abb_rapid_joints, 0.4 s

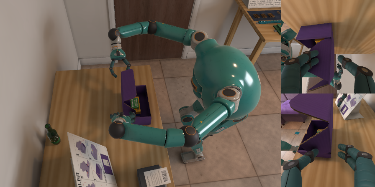R joints 102 61 -51 75 125 -79 32, 597 -92 169, -8 74 -66, 100 10 -1, 50, tips 0 -34 145, 12 33 146, -12 33 146. L joints 113 66 -74 56 -37 91 5, 608 194 170, -18 -72 -67, 97 -24 -1, 49, tips 0 34 146, 12 -33 146, -12 -32 146. Torso joints 360. Base. Camera 645 837 1172, -11 -61 -79, -99 15 3
T_ROB_R: MoveAbsJ [101.8,60.8,-50.7,75.0,124.9,-79.0,31.9], vmax, fine, tool0;
T_ROB_R: g_MoveTo 49.5;
T_ROB_R: Set_thumb [0.0,-33.8,145.3];
T_ROB_R: Set_index [11.5,32.8,146.0];
T_ROB_R: Set_middle [-11.5,32.8,146.4];
T_ROB_L: MoveAbsJ [113.4,65.7,-74.3,56.0,-36.6,91.4,5.5], vmax, fine, tool0;
T_ROB_L: g_MoveTo 49.3;
T_ROB_L: Set_thumb [0.0,33.7,145.6];
T_ROB_L: Set_index [11.5,-32.8,146.4];
T_ROB_L: Set_middle [-11.5,-32.4,146.3];
Set_torso [359.7];
Set_base [0.0,0.0,0.0];

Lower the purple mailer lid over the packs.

T_ROB_R: MoveAbsJ [101.2,54.3,-48.5,68.9,127.9,-80.5,25.8], vmax, fine, tool0;
T_ROB_R: g_MoveTo 46.1;
T_ROB_R: Set_thumb [0.0,-30.2,145.3];
T_ROB_R: Set_index [11.5,30.8,146.1];
T_ROB_R: Set_middle [-11.5,29.8,146.4];
T_ROB_L: MoveAbsJ [111.8,59.9,-71.6,51.5,-32.4,94.8,1.9], vmax, fine, tool0;
T_ROB_L: g_MoveTo 47.9;
T_ROB_L: Set_thumb [0.0,33.2,145.5];
T_ROB_L: Set_index [11.5,-32.6,146.4];
T_ROB_L: Set_middle [-11.5,-31.9,146.3];
Set_base [0.0,-0.1,0.0];
